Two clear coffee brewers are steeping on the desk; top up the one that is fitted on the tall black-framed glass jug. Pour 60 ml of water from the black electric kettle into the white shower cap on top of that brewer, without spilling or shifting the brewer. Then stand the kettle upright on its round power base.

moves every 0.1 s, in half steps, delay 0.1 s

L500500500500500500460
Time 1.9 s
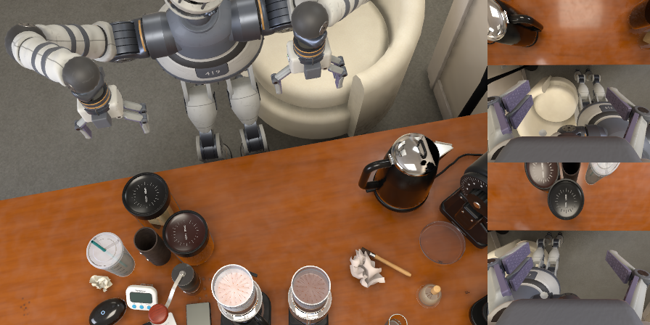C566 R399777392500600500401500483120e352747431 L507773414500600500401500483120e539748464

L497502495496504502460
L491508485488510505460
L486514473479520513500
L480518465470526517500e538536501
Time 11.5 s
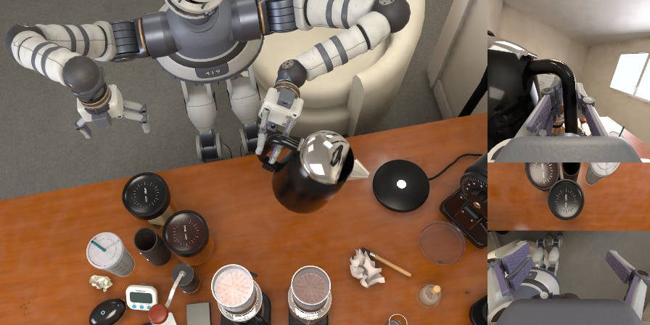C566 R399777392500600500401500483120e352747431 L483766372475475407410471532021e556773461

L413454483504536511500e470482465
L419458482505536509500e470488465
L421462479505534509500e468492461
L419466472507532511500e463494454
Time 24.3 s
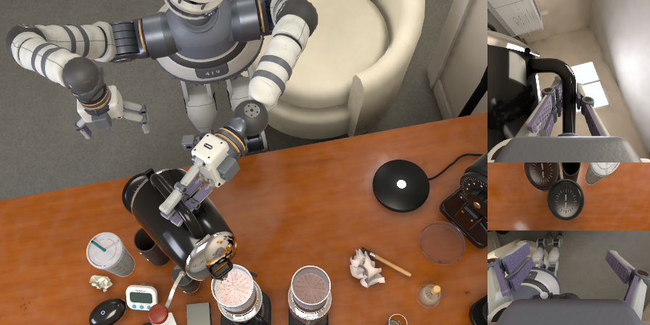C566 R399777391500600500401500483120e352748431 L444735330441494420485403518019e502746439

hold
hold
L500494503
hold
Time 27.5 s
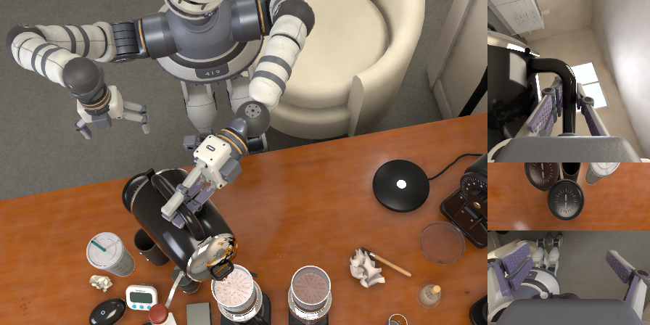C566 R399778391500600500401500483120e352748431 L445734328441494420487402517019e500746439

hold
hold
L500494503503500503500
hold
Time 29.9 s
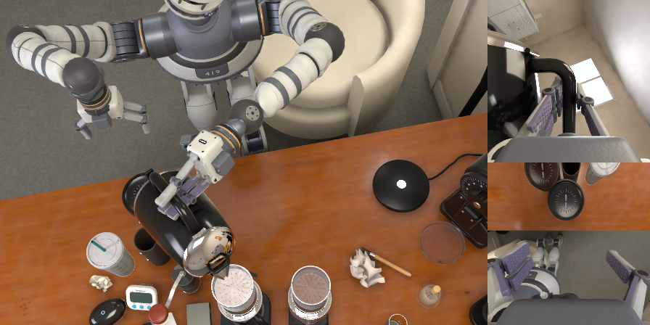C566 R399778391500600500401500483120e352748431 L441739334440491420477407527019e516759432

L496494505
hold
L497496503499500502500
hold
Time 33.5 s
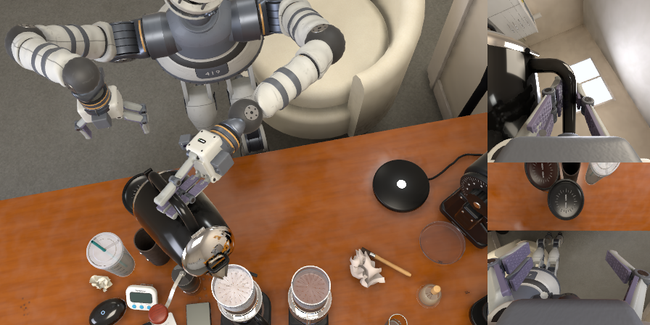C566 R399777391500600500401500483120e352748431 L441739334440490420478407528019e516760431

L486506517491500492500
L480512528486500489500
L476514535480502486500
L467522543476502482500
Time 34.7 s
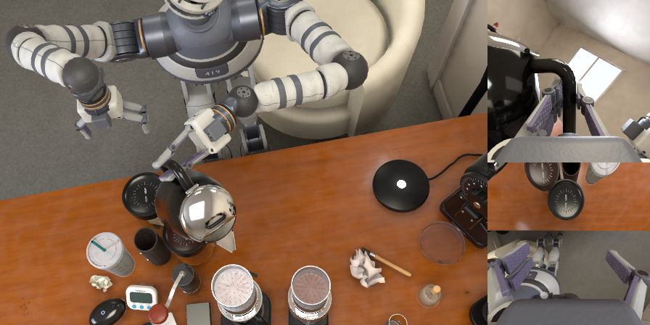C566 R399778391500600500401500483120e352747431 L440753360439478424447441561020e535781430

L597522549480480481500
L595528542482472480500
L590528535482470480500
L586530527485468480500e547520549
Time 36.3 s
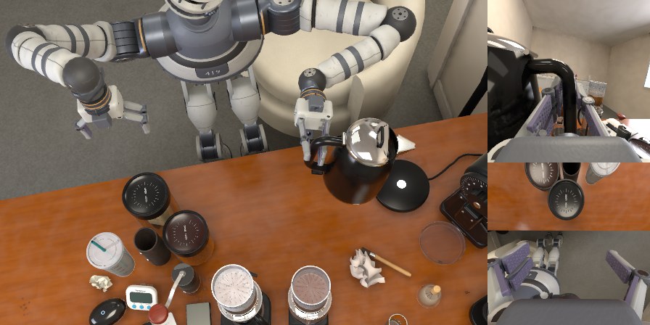C566 R399777391500600500401500483120e352747431 L512785378500472404401487504020e566798472

L596564509502474478500
L592568508502476481500
L587570507503478484500
L580574506503480490500
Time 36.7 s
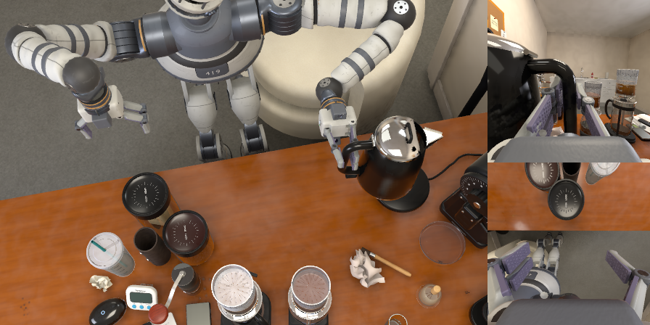C566 R399777391500600500401500483120e352747431 L533801380515472405401496486020e567802484

L570574506502482491500
L549570507502488491500
L532562505
L515548504504498493500
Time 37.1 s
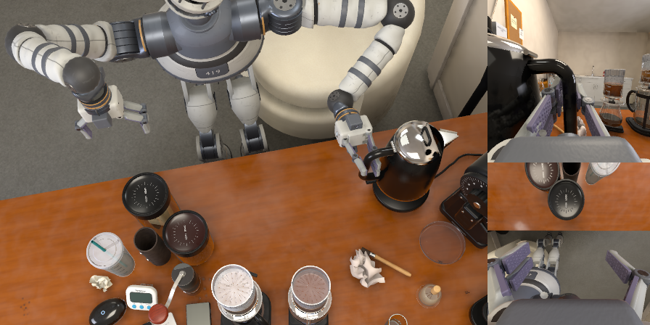C566 R399777391500600500401500483120e352747431 L543814381523472407403496477020e567804485

L506534502
L500516500
hold
hold
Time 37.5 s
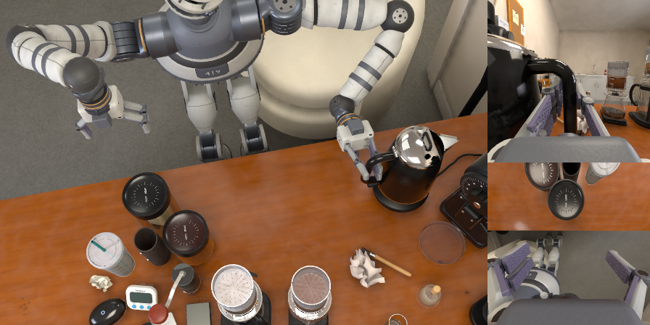C566 R399777391500600500401500483120e352747431 L545821381523472407403496477020e567806484

hold
hold
hold
L500494497
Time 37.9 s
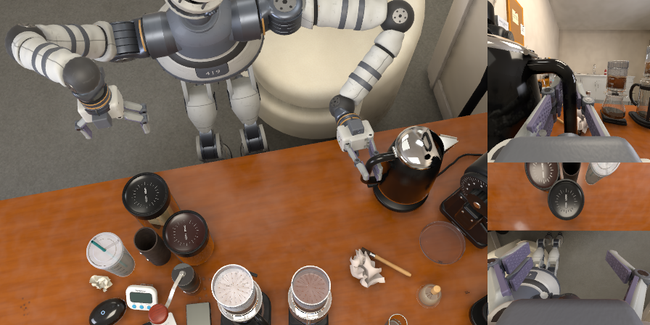C566 R399777391500600500401500483120e352747431 L545821381523473407403496477020e567806484

hold
hold
hold
L500506500
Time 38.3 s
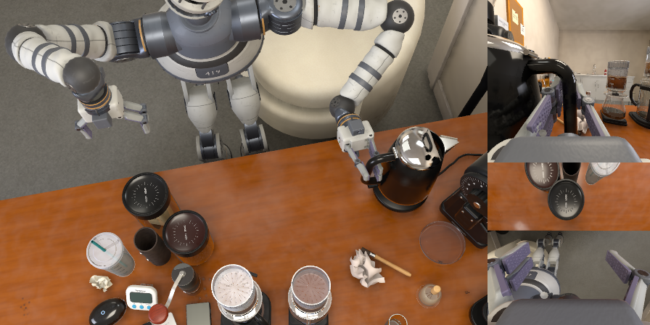C566 R399777391500600500401500483120e352747431 L545821381523473407403496477020e567806483

L500516500
L501526498502500488500
L501526498
L500524500
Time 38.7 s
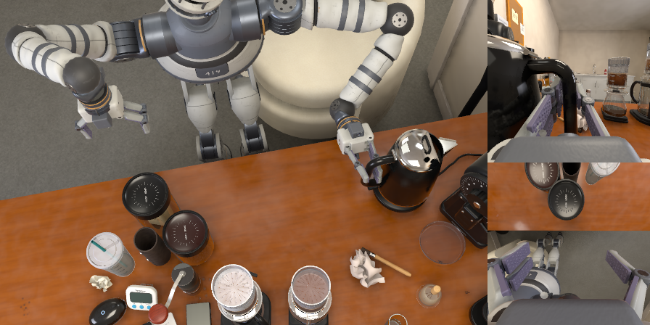C566 R399777391500600500401500483120e352747431 L545825381523472407403498477020e567807481

L497518500
L494512498
L494506498
L494502498502500491500
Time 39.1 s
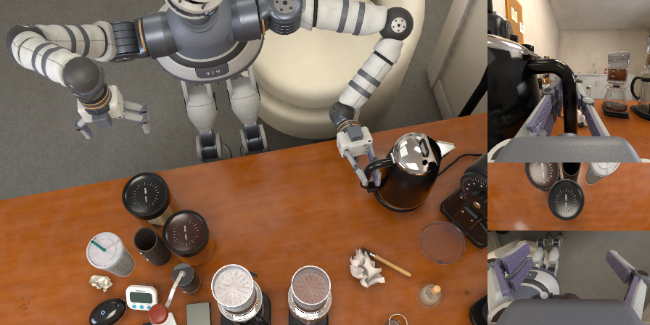C566 R399777391500600500401500483120e352747431 L545829380523472407403498477020e566808479

hold
hold
hold
L499500502500500497519
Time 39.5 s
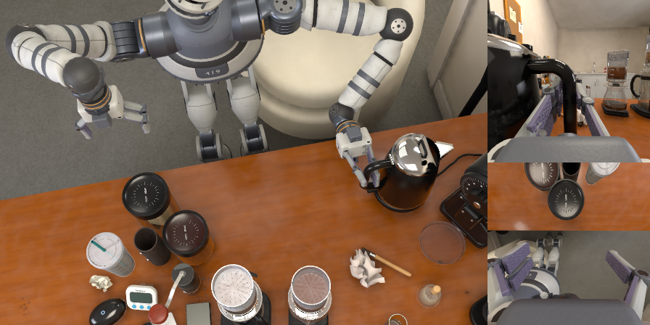C566 R399778391500600500401500483120e352747431 L544829380522473406403499477020e566808479

hold
hold
hold
hold
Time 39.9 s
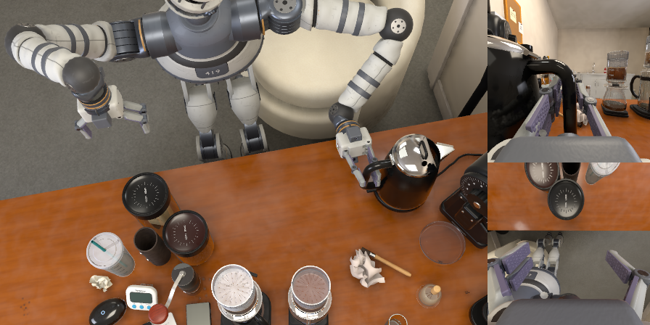C566 R399777392500600500401500483120e352747431 L544829381522472407403499477039e566808479

hold
L499504507
L496510520
L493514533
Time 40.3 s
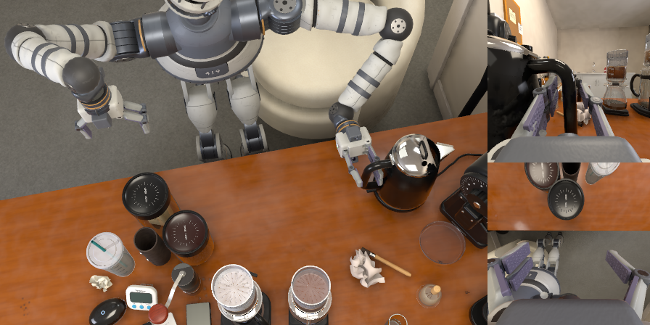C566 R399778392500600500401500483120e352747431 L544830382522472406403500477039e566809480

L490514544
L486512551500506500500
L484506560500516500500
L477502553500524500500
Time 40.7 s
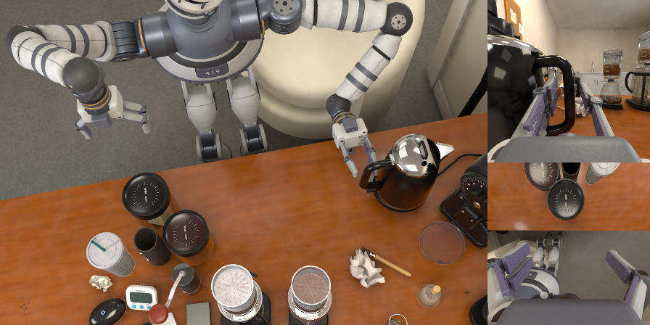C566 R399778391500600500401500483120e352747431 L541832392518473406402500481039e567808487

L464500538497526500500
L453500523497526500500
L446500518500524500500
L440498513500524500500
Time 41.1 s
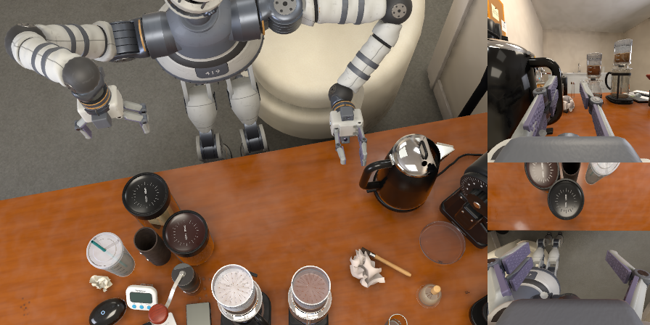C566 R399778391500600500401500483120e352747431 L533833398503472404400500497039e567807493

L429498501500524500500
L418500492500526500500
L412500490500526500500e498518465
L431500492498520499500
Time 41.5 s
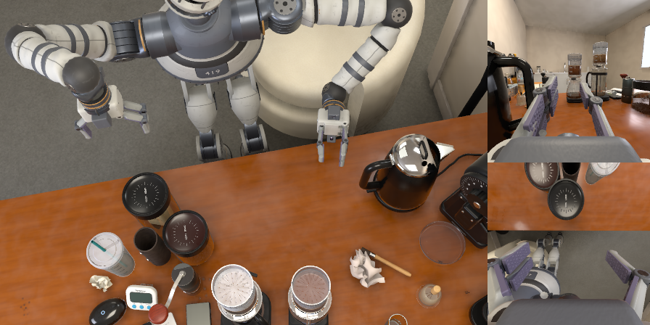C566 R399777392500600500401500483120e352747431 L518832397487472405401500514039e567808488

L463500498
L490500500500504500500
hold
hold
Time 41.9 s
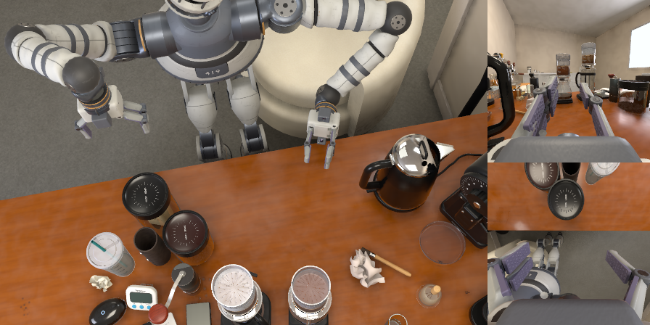C566 R399777392500600500401500483120e352747431 L514832397483472406402500518039e567810486

hold
hold
hold
L501500498
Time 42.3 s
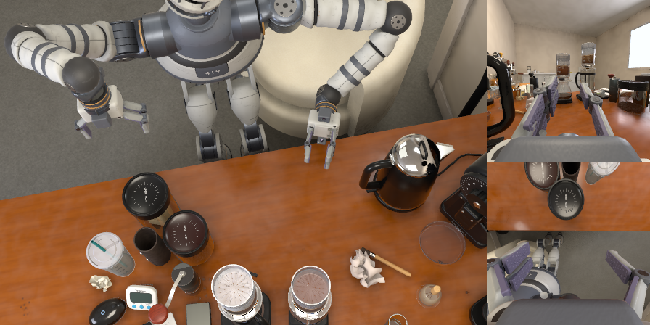C566 R399777392500600500401500483120e352747431 L514832397483472406402500518039e567810486

hold
hold
hold
hold
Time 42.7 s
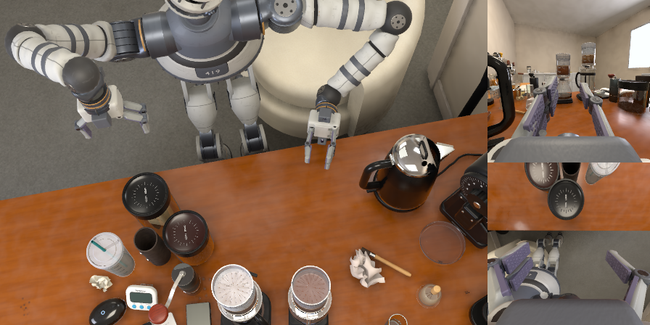C566 R399777392500600500401500483120e352747431 L514832397483472406402500518039e567810486

hold
hold
hold
hold
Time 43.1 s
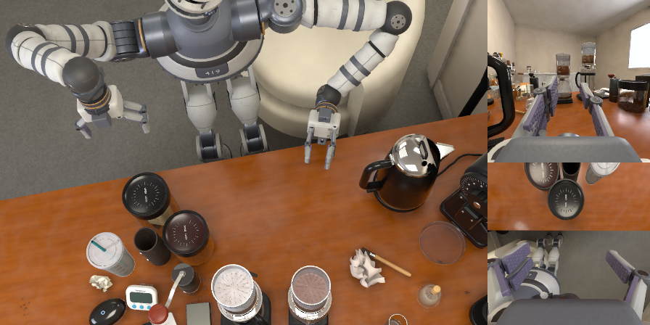C566 R399777392500600500401500483120e352747431 L514832397483472406402500518039e567810486

hold
hold
hold
hold
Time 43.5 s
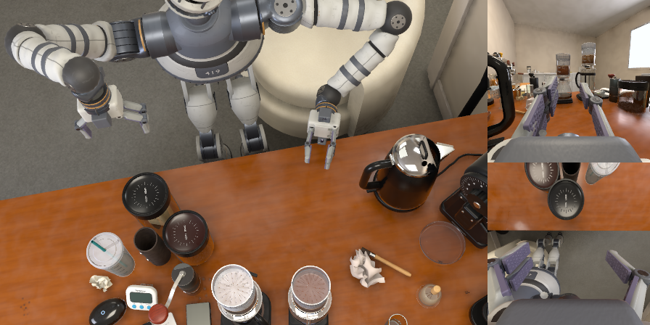C566 R399777392500600500401500483120e352747431 L514832397483472406402500518039e567810486

hold
hold
hold
hold
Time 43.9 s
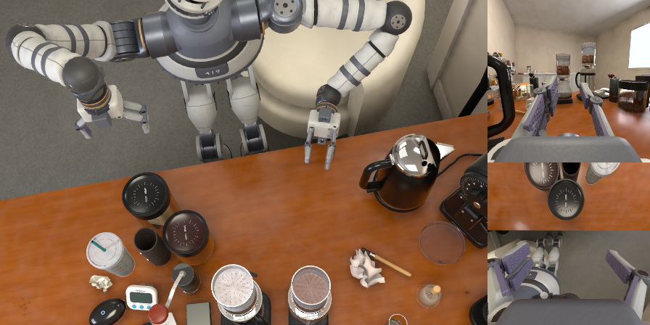C566 R399777392500600500401500483120e352747431 L514832397483472406402500518039e567810486

done
